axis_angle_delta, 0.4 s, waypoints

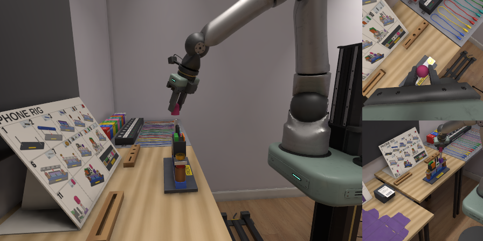R 504 -64 1031, 30 -30 -91, -70 -71 0, 29. Base. Camera 548 654 1129, -9 -98 -20, -100 9 -1

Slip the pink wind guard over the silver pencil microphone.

position: -0.2 0.2 -0.3; rotation: -0.41 0.91 -0.03 0.4; gripper: 2.5
base: 0.0 0.0 0.0
